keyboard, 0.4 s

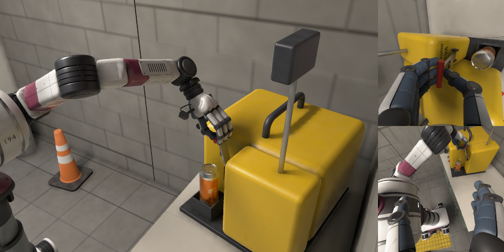R -460 334 558, 48 59 64, 74 12 -66, 126, tips 0 -75 145, 23 74 147, 0 74 147, -23 74 147. L 78 594 853, 48 76 -43, -57 65 51, 6, tips 0 12 143, 23 -12 146, 0 -12 146, -23 -12 146. Camera 951, -2 54 84, 100 3 0

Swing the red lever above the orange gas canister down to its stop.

L> a48 f53 w42 k6 l7 x6 thumb 0 -2 -1 index 0 2 -1 middle 0 3 -1 ring 0 2 -1
